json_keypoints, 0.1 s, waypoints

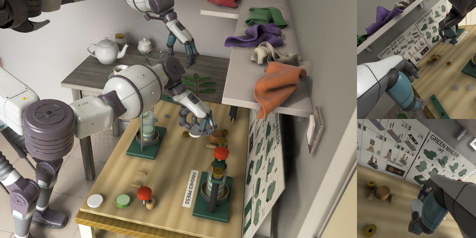R 813 16 119, 3 -1 -100, 95 -30 3, 25, tips 24 27 134, 25 89 135, 8 55 79. L 668 344 232, 2 0 -100, -95 31 -2, 63, tips 21 -16 153, 34 -100 155, 9 -99 155. Base. Camera 935 -907 841, -16 80 -58, 97 24 6
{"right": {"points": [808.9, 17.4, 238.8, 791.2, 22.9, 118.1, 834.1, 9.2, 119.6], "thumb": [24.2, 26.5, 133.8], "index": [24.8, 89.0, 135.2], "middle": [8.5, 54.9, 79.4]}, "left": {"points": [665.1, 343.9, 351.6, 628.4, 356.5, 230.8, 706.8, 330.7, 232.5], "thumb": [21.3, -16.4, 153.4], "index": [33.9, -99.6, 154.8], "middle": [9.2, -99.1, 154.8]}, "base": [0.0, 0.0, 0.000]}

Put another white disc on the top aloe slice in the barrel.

{"right": {"points": [720.3, 25.1, 278.3, 708.0, 26.3, 158.0, 737.6, 22.1, 158.7], "thumb": [24.4, 34.8, 131.4], "index": [26.0, 80.2, 132.3], "middle": [8.5, 54.9, 79.3]}, "left": {"points": [664.3, 343.7, 350.6, 627.4, 356.3, 229.8, 706.2, 330.7, 231.5], "thumb": [21.3, -15.7, 153.4], "index": [33.4, -99.9, 154.9], "middle": [9.2, -99.0, 154.8]}, "base": [0.2, 0.0, 0.000]}
